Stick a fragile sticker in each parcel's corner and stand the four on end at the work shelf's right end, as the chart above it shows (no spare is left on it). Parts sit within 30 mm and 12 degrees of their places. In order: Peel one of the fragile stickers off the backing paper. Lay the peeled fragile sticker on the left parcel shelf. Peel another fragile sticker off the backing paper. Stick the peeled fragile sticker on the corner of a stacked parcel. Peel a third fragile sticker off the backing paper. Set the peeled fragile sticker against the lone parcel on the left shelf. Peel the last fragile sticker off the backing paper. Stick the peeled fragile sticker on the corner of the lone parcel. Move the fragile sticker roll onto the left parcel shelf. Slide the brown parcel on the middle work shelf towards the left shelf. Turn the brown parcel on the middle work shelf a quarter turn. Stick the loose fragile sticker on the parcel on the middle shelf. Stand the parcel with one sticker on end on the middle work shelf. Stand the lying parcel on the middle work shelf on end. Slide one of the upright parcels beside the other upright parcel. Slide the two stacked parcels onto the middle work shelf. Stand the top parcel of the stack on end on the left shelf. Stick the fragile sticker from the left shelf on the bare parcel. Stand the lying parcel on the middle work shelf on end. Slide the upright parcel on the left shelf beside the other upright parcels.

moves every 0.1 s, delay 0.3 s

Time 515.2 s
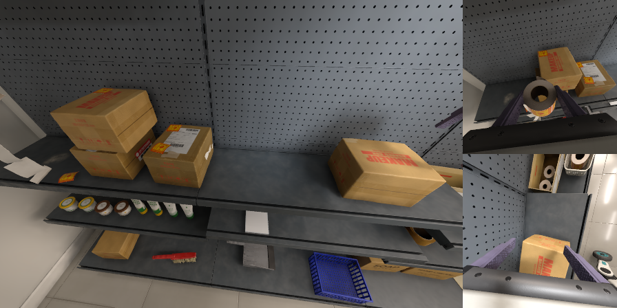C541 R658570337500595532484531406128e628530250 L361529328508568573599500489077e360538228 E505541

L460500527507482502500
L463500527508482501500
L463501529508482502500
L462502531508482502500
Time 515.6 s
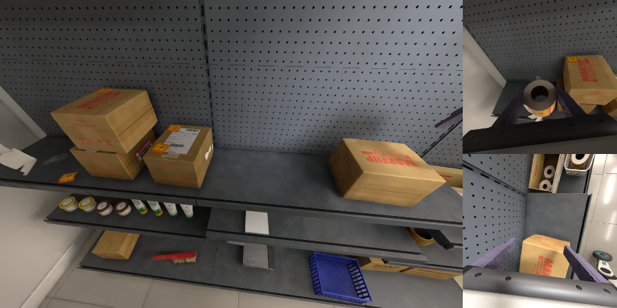C541 R658570337500595532484531406128e628529250 L340530338489562578599502513077e361538230 E505541

L465504534508484502500
L469506534507487502500
L473507534506489502500
L475508534505491503500
